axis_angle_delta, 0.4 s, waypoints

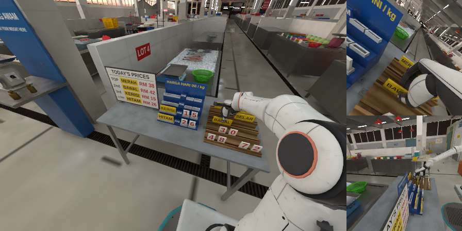R 694 58 87, 8 0 -100, 100 2 8, 19, tips 21 46 177, 33 87 178, 9 87 178, -14 57 94, -30 56 84. Base. Head 20 42. Camera 20 185 637, 70 26 -67, 34 -94 0

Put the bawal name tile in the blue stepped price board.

position: 0.0 0.0 -1.2; rotation: 0.23 -0.97 0.09 1.1; gripper: 0.5; thumb: 0.0 0.8 0.0; index: 0.0 -0.7 0.0; middle: 0.0 -0.8 0.0; ring: 0.0 0.0 -0.1; little: 0.0 0.0 0.0
base: 0.0 0.0 0.0
head: -0.2 0.0
